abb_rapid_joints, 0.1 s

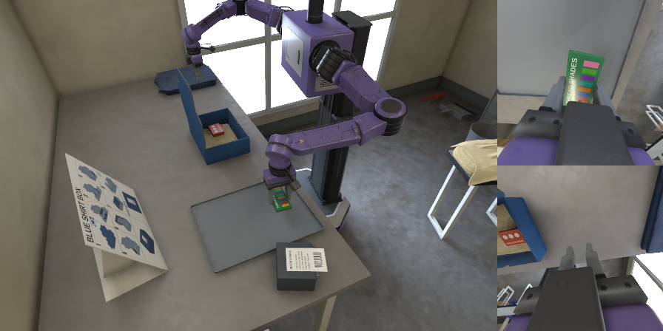R joints 110 56 63 99 -52 -95 58, 521 -287 197, 0 0 -100, 16 -99 0, 24. L joints 120 107 51 109 -71 -100 -52, 359 529 112, 0 1 -100, -100 -3 0, 54. Torso joints 758. Base. Camera 593 1207 894, -15 -73 -66, -97 24 -5
T_ROB_R: MoveAbsJ [110.3,56.0,63.4,98.6,-51.9,-94.6,58.3], vmax, fine, tool0;
T_ROB_R: g_MoveTo 23.8;
T_ROB_L: MoveAbsJ [120.1,106.7,50.7,108.6,-70.8,-99.9,-51.7], vmax, fine, tool0;
T_ROB_L: g_MoveTo 53.7;
Set_torso [757.7];
Set_base [0.0,0.0,0.0];

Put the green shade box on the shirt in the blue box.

T_ROB_R: MoveAbsJ [110.2,55.9,63.4,98.5,-51.8,-94.6,58.3], vmax, fine, tool0;
T_ROB_L: MoveAbsJ [118.5,97.9,49.2,117.4,-69.9,-97.2,-35.4], vmax, fine, tool0;
T_ROB_L: g_MoveTo 49.1;
